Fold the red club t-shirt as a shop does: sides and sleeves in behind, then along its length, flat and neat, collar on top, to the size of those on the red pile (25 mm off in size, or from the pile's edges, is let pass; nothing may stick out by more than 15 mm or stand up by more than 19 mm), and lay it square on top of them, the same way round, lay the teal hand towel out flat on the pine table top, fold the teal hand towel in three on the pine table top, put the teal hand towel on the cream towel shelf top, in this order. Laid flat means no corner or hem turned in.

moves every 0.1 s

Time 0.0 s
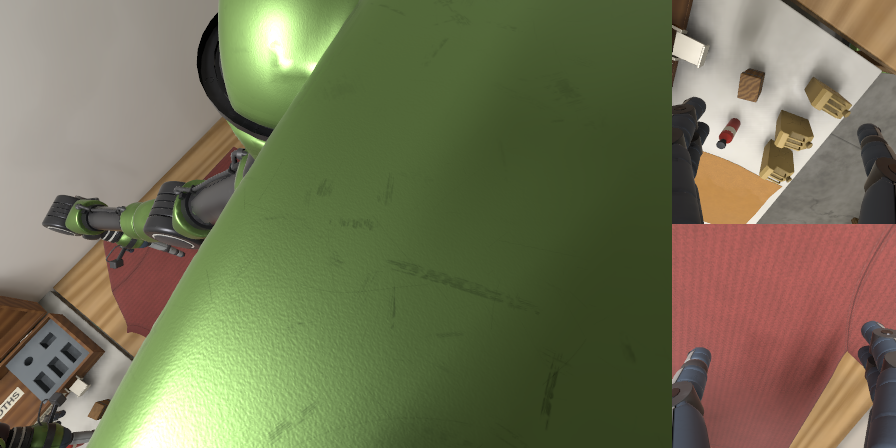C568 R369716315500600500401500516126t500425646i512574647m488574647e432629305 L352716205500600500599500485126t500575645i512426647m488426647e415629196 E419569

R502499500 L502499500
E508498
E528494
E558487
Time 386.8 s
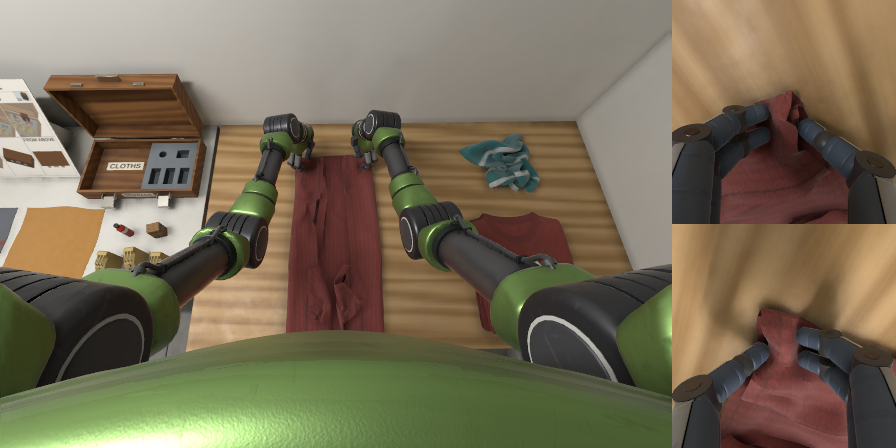C568 R522719398503600496554495416022t500479646i512518647m488518646e545639303 L472719395497600496552505585023t500521645i512479646m488482646e452642299 E500568

R503502495t500505500i500495500m500495500 L497502494t500495500i500504500m500504500
Rt500505500i500495500m500495500 Li500504500m500504500
Rt500506500i500495500m500495500 Lt500495500i500504500m500504500
Rt500506500i500495500m500495500 Lt500495500i500504500m500504500
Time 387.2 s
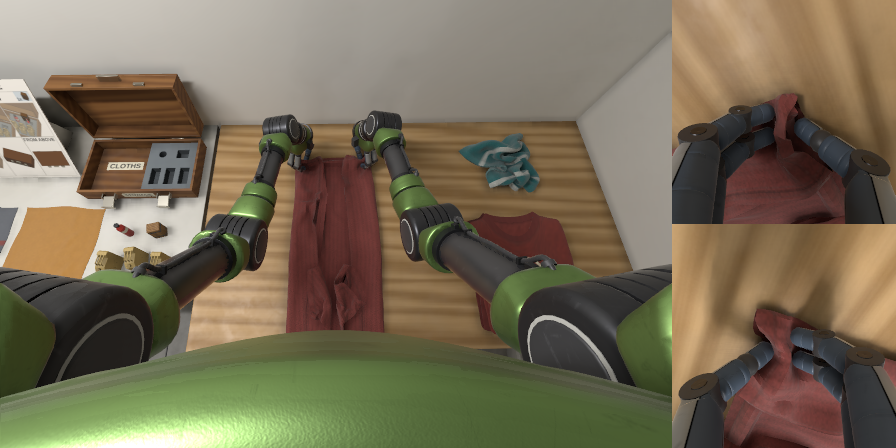C568 R522719397503600496554495416014t500483646i512514647m488514647e545640303 L472719394497600496552505585015t500517646i512484646m488486646e452642298 E500568

Rt500506500i500495500m500495500 Lt500495500i500504500m500504500
Rt500501499i500494500m500495500 Lt500499499i500504500m500504500
Ri500494500m500494500 Li500504500m500504500
Ri500493499m500494499 Lt500501500i500505500m500505500
Ri500493499m500493499 Li500505500m500505500
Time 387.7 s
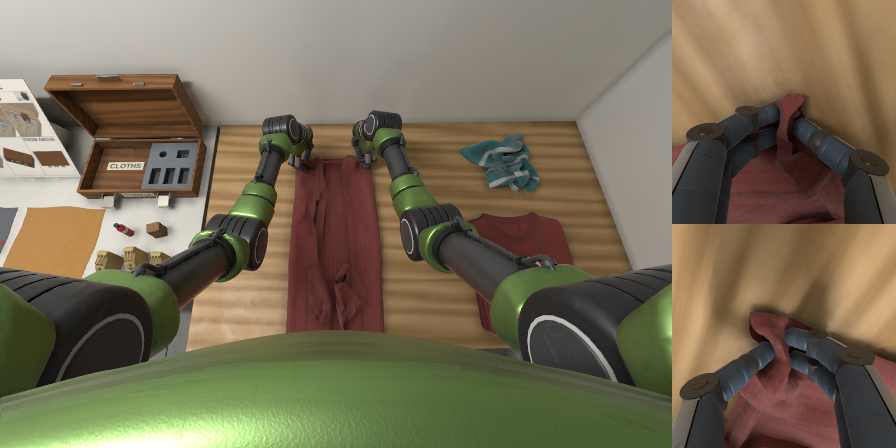C568 R522719397503600495554495416009t500483646i512509647m488509647e545640303 L472720394497600496552505585010t500516645i512489647m488490647e452642298 E500568

R501503498i500493499m500493499 Li500505500m500505500
Ri500493499 Li500505500m500505500
Rm500493499 Li500505500m500505500
Rt500508497i500494497m500494497 Li500506500m500506500
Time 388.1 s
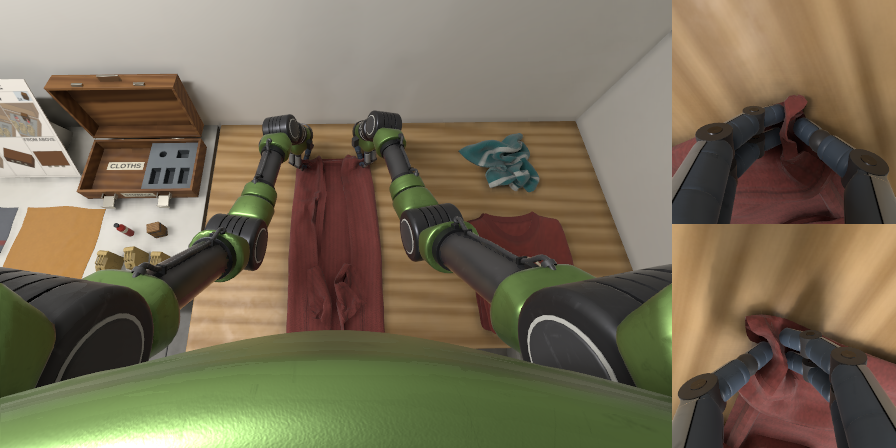C568 R522719397503600495554494416006t500482646i512505647m488505647e545640303 L472719394497600496552505585006t500517646i512494647m488494647e452642299 E500568

Rt500520492i500486493m500486493 Li500506500
Rt500529485i500479488m500479488 Lt500492497i500505497m500506497
Rt500529484i500478487m500478487 Lt500481492i500513493m500514493
Lt500472485i500520488m500521488
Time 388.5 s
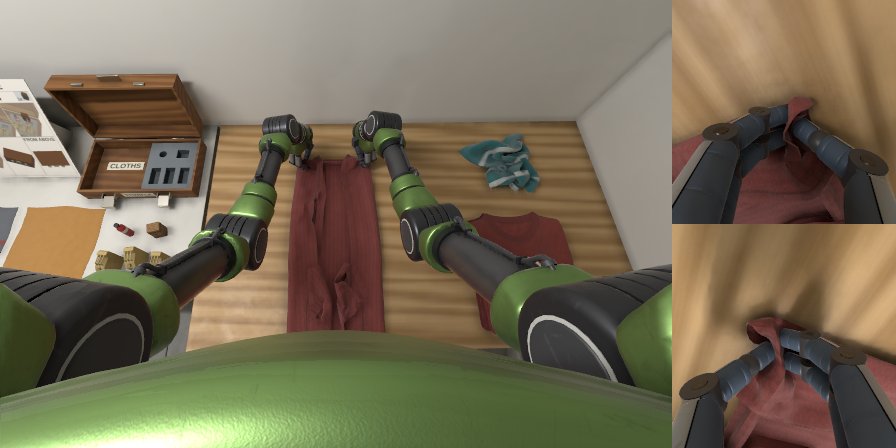C568 R522719397503600495554494416002t500484645i512503646m488504646e545640303 L472720394497600495552505585000t500515645i512498646m488498646e452642298 E500568

Lt500471484i500521488m500521488
Rm500479488
Lt500473485
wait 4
R501499497501500500500 L500498497
R501495494502500500500 L500495494501500500500
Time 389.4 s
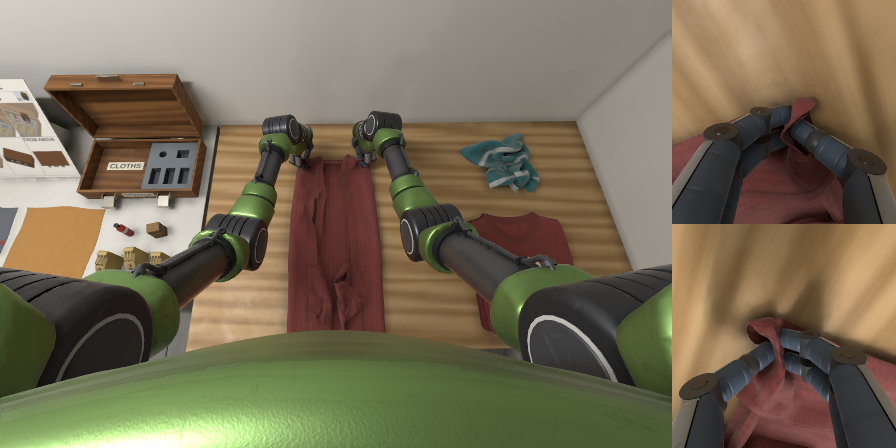C568 R522719397503600495554495416002t500484645i512503646m488503646e545640302 L472719394497600495552505585000t500513644i512499646m488500646e452642298 E500568

R501490491503499500500 L500489491503500500500
R501484488504499501500 L500484488505501499500
R501479485506499501500 L500478486506501499500
R500476483507498501500 L500475484506502499500
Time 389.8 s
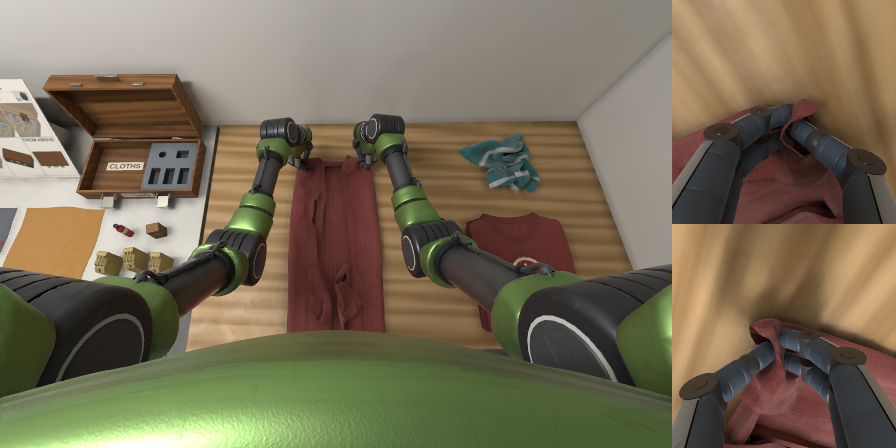C568 R522715393502600500555499416002t500485645i512503646m488503646e547645294 L472715390498600500553501585000t500513644i512499645m488500645e451647290 E500568

R500473481507498501500 L500473483507502499500
R500471480507498501500 L500471481507502500500
R501469478507498501500 L500470480507502500500
R501468477507497500500 L501468479507503500500
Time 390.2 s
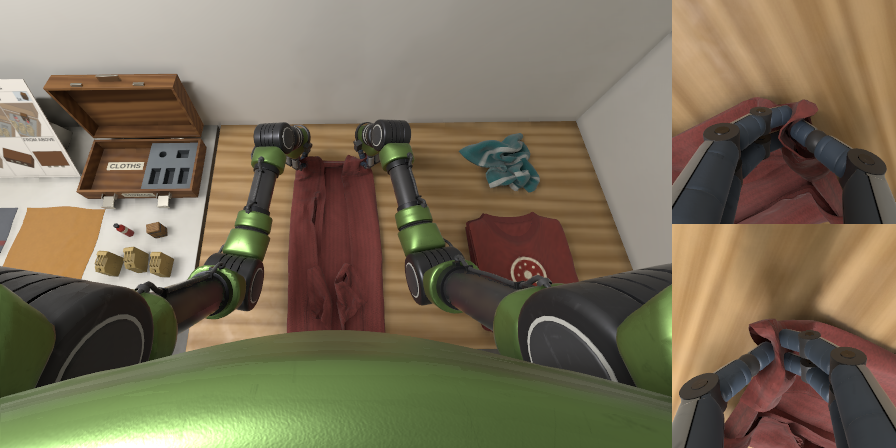C568 R522705387501600509557507418001t500484645i512503646m488503646e549650282 L472705385499600509555493583000t500513644i512499645m488500646e449651279 E500568

R501467476507496500500 L501467478507503499500
R500467476507496500500 L501466477507503499500
R500467476506497500500 L500467478507503500500
R500468477506497500500 L500468478507503501500
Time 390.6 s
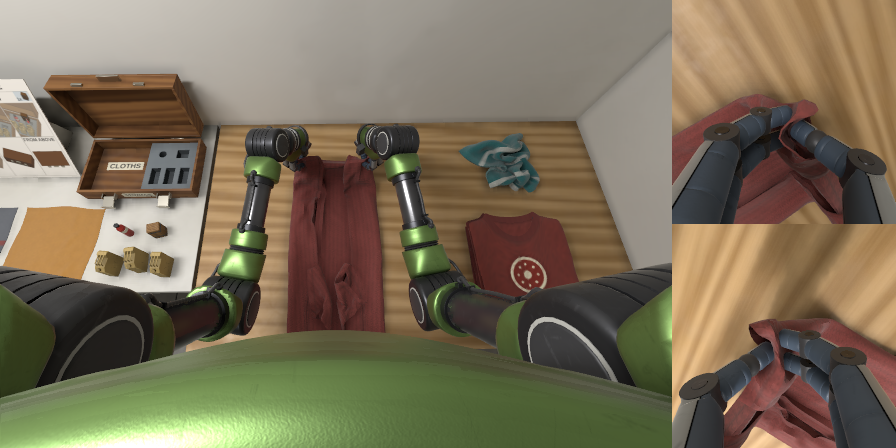C568 R522693379500598518560514421001t500484645i512503646m488503646e551654272 L472693377500598518558486580000t500513644i512499645m488500645e448654269 E500568

R501468478506497500500 L500469479506503501500
R501469478507497500500 L501469479506503501500
R501469478507498499500 L501469480506503500500
R500470479507498499500 L501469480507503500500
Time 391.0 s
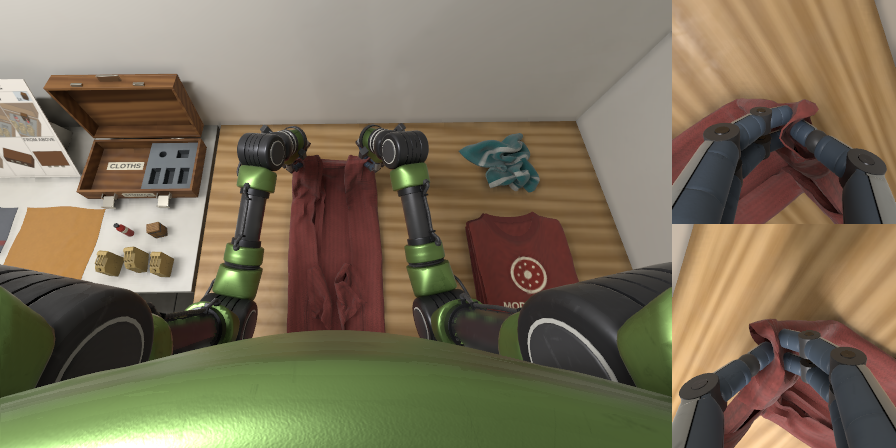C568 R523682372500597526563521425001t500484645i512503646m488503646e552655263 L472682371499597526561480577000t500513644i512499645m488500645e447656261 E500568

R500470479506498499500 L500470480507503501500
R500471479506497499500 L500471481506502501500
R501472481506497499500 L500473482506502501500
R501475483505498500500 L500475483505502501500
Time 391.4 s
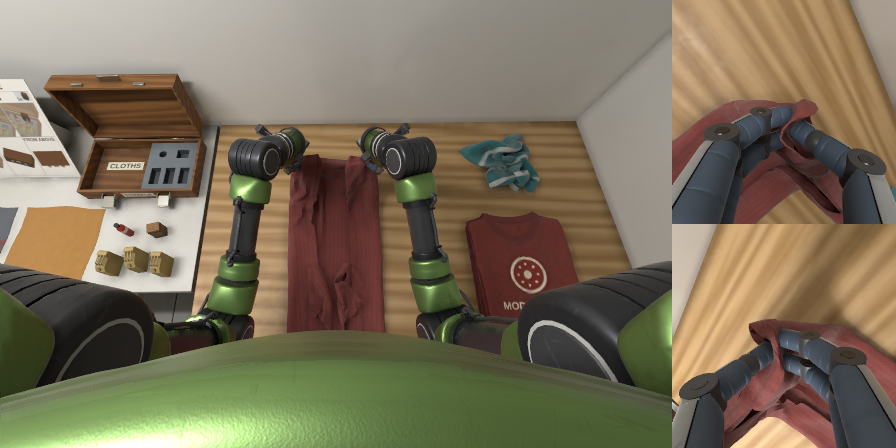C568 R523673366500595533565525428001t500484645i512503646m488503646e554656256 L472673365499595532563475574000t500513644i512499645m488500645e446656254 E500568

R501480486504499500500 L501480487504502501500
R500485489503499500500 L501485490503501500500
R500492493 L500491494
hold
